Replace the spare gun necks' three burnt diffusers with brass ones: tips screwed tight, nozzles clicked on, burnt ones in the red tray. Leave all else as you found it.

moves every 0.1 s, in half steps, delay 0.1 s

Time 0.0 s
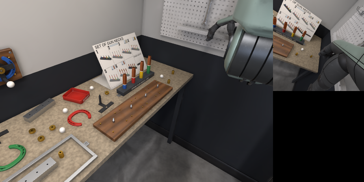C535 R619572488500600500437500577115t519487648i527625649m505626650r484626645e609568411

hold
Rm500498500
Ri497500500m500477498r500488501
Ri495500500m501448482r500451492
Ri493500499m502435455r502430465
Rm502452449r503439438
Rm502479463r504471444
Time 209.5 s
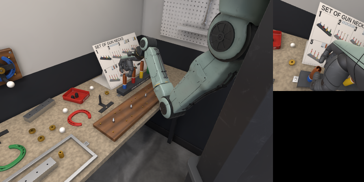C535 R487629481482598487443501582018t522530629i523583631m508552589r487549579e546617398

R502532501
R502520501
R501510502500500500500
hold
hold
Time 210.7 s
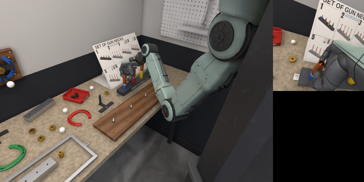C535 R488636482480597486443500582012t522534629i523578631m508552589r487549579e548619395

Rt500500499i500498499
Rt501513495i502488494m500500497r500500498
Rt502525489i504479487m500500496r500500496
Rt503527486i505476484
R499496498m500500496r500500496
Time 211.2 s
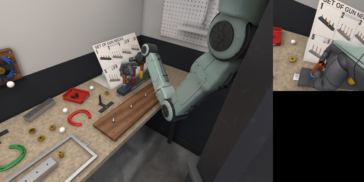C535 R488636482480597486443500582009t523535628i524574630m508552587r487549578e548618395

R499488498t503527486i505473483m500500496r500500497
R499478498m500500496r500500497
R500460500t503527485m500500496r500501497
R502444499
R502440499i506472481m500500496r500501497
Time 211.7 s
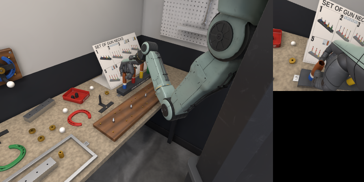C535 R488630482480597487443499582007t522537629i524574631m508553580r487549572e547617398

R498434501
R498432501m500501497r500501497
R497440497498502501500
R490462486498512501500
R480482475500522500500
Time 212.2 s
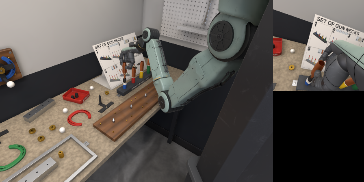C535 R487613481479597487444500583008t522537629i524574632m508553576r486551568e543613404

R468490461500534500500
R459488452500542500500
R455488444499550498500
R453490445499554498500
R453492445500554500500
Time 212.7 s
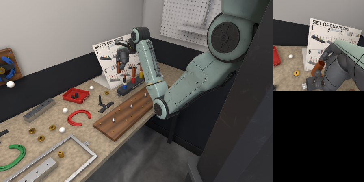C535 R478610471476597494475500597008t522537629i524574632m508554576r486551568e537616395

R454494449500554500500
R456496455500552500500
R457502460499550498500
R460514470499546498500
R467524478498540499500
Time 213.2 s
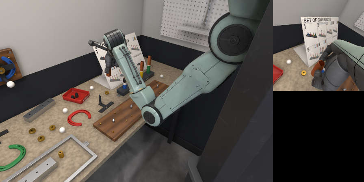C535 R465609457476597508530500595008t522537629i524574632m508554576r486551568e522615385

R478538488498538501500
R492556500500534500500
R514586513500526500500
R539598520500508500500
R563582515500476500500
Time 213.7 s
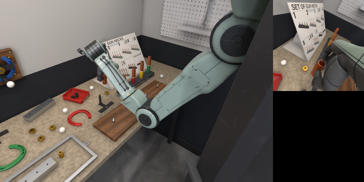C535 R463626457480597514557500582008t522537629i524574632m508554576r486551568e525617381

R575562507500452500500
R568552503500444500500
R552548501501444502500
R542548502501446502500
R538546501501448502500
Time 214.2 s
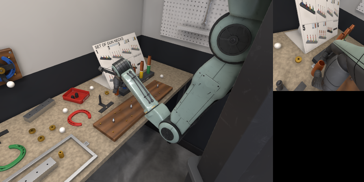C535 R480643459476597503516501599008t522537629i524574632m508554576r487551568e549626370

R525528501502468501500
R511506501502488501500
hold
hold
R500510500502502499500
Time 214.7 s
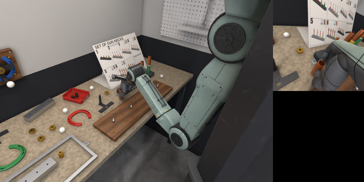C535 R484648459475597499496500600008t522537629i524574632m508554576r486551568e553627367

R501518498504502501500t504523488i505475484m500501499r500501499
R501516498t504519491i504479487
R500508500t503515493i503482489r500501499
Rt502511495i503486492
Rt501509496i503487493
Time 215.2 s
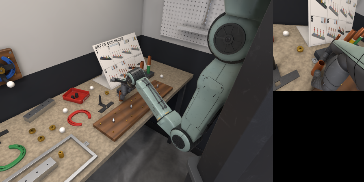C535 R484652459475597501497498600009t523537629i524574631m508554575r486552567e555627365

Rt500508497i502489494
hold
Rt500507497i501490495
Ri502491495
Rt500503499i501495498
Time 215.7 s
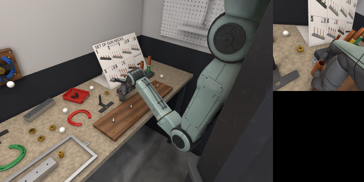C535 R484652459475597501497498600009t523536629i524574631m508555575r486552567e555627365

Rt500500501i500499500
Rt500499500i500501500
hold
Rt500499499i500501499
Rt500498500
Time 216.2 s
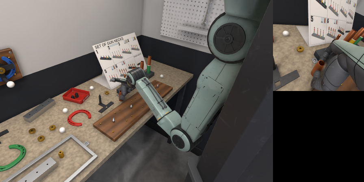C535 R484652459475597501497498600011t523535629i524576631m508555575r486552567e555627365

Rt500494500i499505500m500500501r500500501
Rt500493500i499508499m500499506r500498506
Rt499496500i499506500m500497509
Rt499500500m500498509r500499506
R499488498t499502500m500500507r500499506
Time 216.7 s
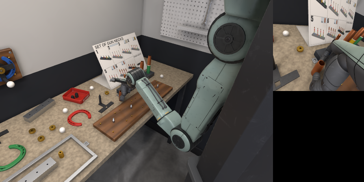C535 R484652459475597501497498600021t523528629i523583630m508552582r487550572e555627365

R499466498t500502500i500499500m500501505r500499506
R501442502500498494500r500499505
R498422509500498485500m500500502
R501412527498500480500
R507410552498500478500
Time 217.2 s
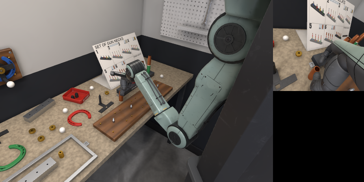C535 R484638460482598501496498600018t522530629i523582631m508553589r487549579e547625374

R511420574499500482500
R515438581498500486500
R513464575499500490500
R510492562500500494500
R507518538500500494500
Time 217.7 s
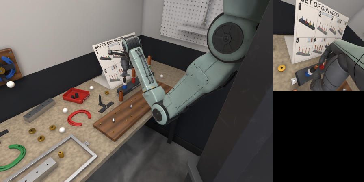C535 R488622479495600500496500600018t522530629i523582631m508553589r487549579e536616394

R501536510500500494500
R497540497503500495500
R498538494501500498500
R499526496
R500512500
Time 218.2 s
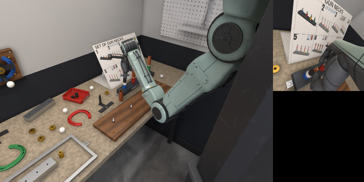C535 R488631481500600500496500600018t522530629i523582631m508553589r487549579e537618392

hold
hold
hold
Rt500503500i501496500
Rt500504500i501495500
R499500498t500504500i501495500
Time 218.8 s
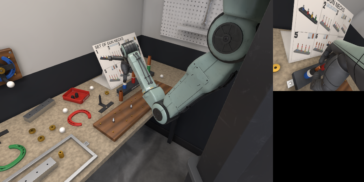C535 R488632482499600500496500600016t522531629i523580631m508553589r487549579e537618391

Rt500503500i500495500
Rt500502500i500495500
Rt500502500i501495500
Rt500503500i501495500
Rt500503500i501495500
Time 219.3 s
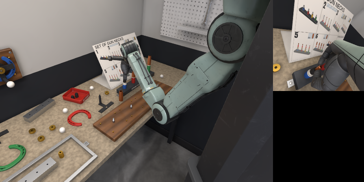C535 R488632481499600500496500600007t523536629i524572631m508553589r487549579e537618391

Rt500503500i500495500
Rt500503500i500495500
Rt500504500i500498500
Rt500504500i500500499
Rt500505499i500501499
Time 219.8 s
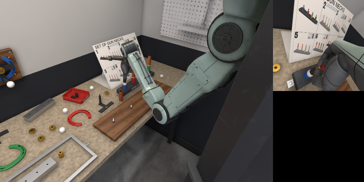C535 R488632481499600500496500600000t523542629i524569631m508553589r487549579e537618391

Rt499500499i500498499
Rt501509495i502489495m500500498r500500498
Rt502517490i504481489m500500496r500500496
Rt504524485i506476483
Rt504525485i506476483m500500496r500500497
R500498500500494500500t504526484i506475482m500500496r500500497
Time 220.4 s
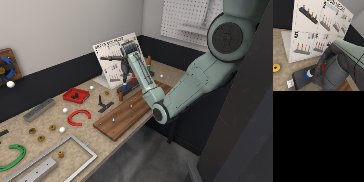C535 R488632482499600500496500600000t523543628i525567630m508553585r487549575e537618391

R500498500499482498500t504527483i506474481m500500496r500500497
R500500500500470500500t503523486i505477484m500500496r500501497
R500500500500462500500t502519489i504480487m500500496r500501497
R498500501498450501500t501515492i504483490r500501497
R498500501498436501500t500516491i503483489m500500497r500501497
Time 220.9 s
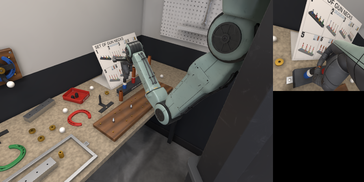C535 R488632482500600500466500594000t524544628i525567631m508553579r487550571e541619392

R496500501500428500500i504483489m500500497r500501497
R496500501500426500500m500501497r500501497
R498500501498426501500t499512493i503486491r500501498
R498500501498428501500t499513493i503485491m500501499
R498500501500428500500t499516491i504482489
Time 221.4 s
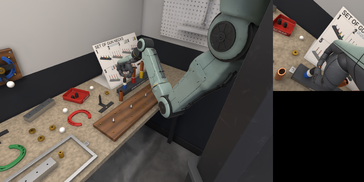C535 R487632482500600500414500550000t525543628i525567631m508554575r486552567e544615401

R498500499500426500500t500519489i505480487
R496500499498426501500t500521487i505478484
R498500501498426499500t502524485i506476482
R498500499499426498500t502526483i506474480
R498500499500428500500
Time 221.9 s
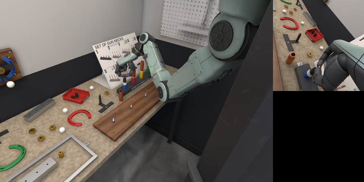C535 R487632482500600500402500481000t524544628i525567631m508554575r486552567e542605417

R498500499500444500500
R498500501499474498500
hold
hold
Rt501520488i505479485
